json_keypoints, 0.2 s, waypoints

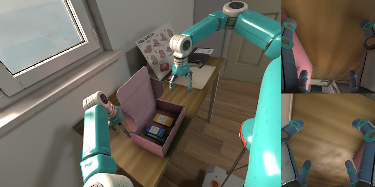R 450 -200 835, 0 0 -100, 42 91 0, 106, tips 0 -60 123, 60 0 123, 0 60 123, -60 0 123. L 589 106 782, -4 -38 -92, 65 69 -32, 126, tips 0 72 123, 73 0 123, 0 -73 123, -73 0 123. Base. Camera 205 341 1273, 57 -55 -61, -78 -59 -20
{"right": {"points": [450.3, -199.6, 955.4, 423.6, -256.8, 835.6, 476.8, -143.0, 835.2], "thumb": [0.0, -59.5, 123.0], "index": [59.7, 0.0, 123.2], "middle": [0.0, 59.6, 123.0], "ring": [-59.6, 0.0, 123.1]}, "left": {"points": [594.1, 152.3, 893.2, 636.6, 156.7, 759.4, 541.4, 56.0, 805.6], "thumb": [0.0, 72.2, 122.5], "index": [72.6, 0.0, 122.9], "middle": [0.0, -72.9, 122.9], "ring": [-72.7, 0.0, 123.0]}, "base": [0.0, 0.0, 0.000]}

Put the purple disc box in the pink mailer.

{"right": {"points": [488.5, -244.8, 949.0, 480.3, -307.5, 829.1, 496.6, -182.7, 828.8], "thumb": [0.0, -59.6, 122.9], "index": [59.5, 0.0, 123.3], "middle": [0.0, 60.3, 122.5], "ring": [-59.8, 0.0, 122.9]}, "left": {"points": [594.3, 152.5, 892.8, 636.7, 156.9, 759.0, 541.5, 56.2, 805.2], "index": [73.0, 0.0, 122.7], "middle": [0.0, -72.8, 122.9], "ring": [-73.1, 0.0, 122.7]}}
